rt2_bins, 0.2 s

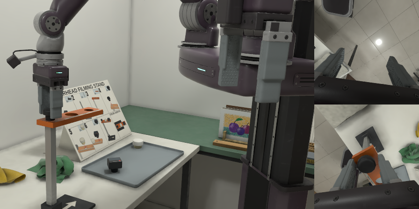R 519 -42 1098, 1 1 -100, 48 -87 0, 49. L 251 458 1258, 0 -1 -100, 0 100 -1, 94. Base. Camera 492 868 1333, -27 -94 -23, -96 27 4

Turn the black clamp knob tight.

0 129 128 128 128 128 169 121 128 128 128 128 128 128 0 128 128 128
